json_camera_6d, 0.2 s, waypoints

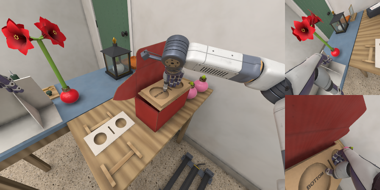R 119 -35 525, -1 78 62, 38 -57 73, 27, tips 24 34 126, 21 82 126, 4 70 127, -13 81 122, -27 83 109. L -434 19 343, 0 77 64, 6 64 -77, 96, tips 15 12 123, 21 -106 124, 4 -106 125, -13 -107 122, -28 -104 102. Base. Head -4 40. Camera 1297, 0 -77 -64
{"right": {"position": [0.119, -0.035, 0.525], "rotation": [-0.927, -0.240, 0.288, 0.375, -0.573, 0.729], "gripper": 0.027, "thumb": [0.024, 0.034, 0.126], "index": [0.021, 0.082, 0.126], "middle": [0.004, 0.070, 0.127], "ring": [-0.013, 0.081, 0.122], "little": [-0.027, 0.083, 0.109]}, "left": {"position": [-0.434, 0.019, 0.343], "rotation": [0.998, -0.039, 0.048, 0.062, 0.641, -0.765], "gripper": 0.096, "thumb": [0.015, 0.012, 0.123], "index": [0.021, -0.106, 0.124], "middle": [0.004, -0.106, 0.125], "ring": [-0.013, -0.107, 0.122], "little": [-0.028, -0.104, 0.102]}, "base": [0.000, 0.000, 0.000], "head": [-0.062, 0.697]}

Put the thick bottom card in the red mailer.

{"right": {"position": [0.118, -0.036, 0.532], "rotation": [-0.917, -0.258, 0.305, 0.399, -0.573, 0.716], "gripper": 0.012, "thumb": [0.024, 0.044, 0.124], "index": [0.021, 0.077, 0.125], "middle": [0.004, 0.065, 0.125], "ring": [-0.013, 0.081, 0.121], "little": [-0.027, 0.083, 0.109]}, "left": {"position": [-0.434, 0.019, 0.343], "rotation": [0.998, -0.040, 0.047, 0.062, 0.641, -0.765], "gripper": 0.096, "thumb": [0.015, 0.012, 0.123], "index": [0.021, -0.106, 0.124], "middle": [0.004, -0.106, 0.125], "ring": [-0.013, -0.107, 0.122], "little": [-0.028, -0.104, 0.102]}, "base": [0.000, 0.000, 0.000], "head": [-0.061, 0.695]}
